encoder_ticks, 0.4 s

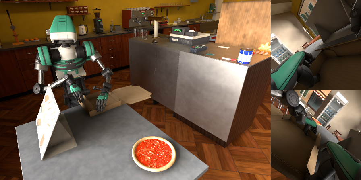R joints 33 20 -43 119 -2 -77 40, 520 -21 832, 28 5 -96, 94 17 29, 96, tips 26 -19 120, 16 105 124, 3 107 125, -13 107 121, -28 104 102. L joints 49 21 -34 72 60 -34 -26, 701 78 802, 38 -29 -88, -70 53 -47, 33, tips 12 -31 122, 19 -82 125, 4 -76 125, -13 -71 122, -28 -73 109. Torso joints 197. Base. Camera 1814 -181 1532, -79 41 -46, 47 88 -3
2419,2280,1556,3398,2027,1174,2505,96,26,-19,120,16,105,124,3,107,125,-13,107,121,-28,104,102,2608,2291,1661,2866,2732,1656,1750,33,12,-31,122,19,-82,125,4,-76,125,-13,-71,122,-28,-73,109,197,0,0,2048

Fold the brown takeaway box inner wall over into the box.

2465,2269,1559,3350,2119,1148,2464,96,18,-9,123,25,107,124,4,106,126,-13,107,122,-28,104,102,2608,2287,1653,2852,2745,1653,1731,45,15,-16,125,21,-76,125,4,-76,125,-13,-71,122,-28,-73,109,195,0,0,2048
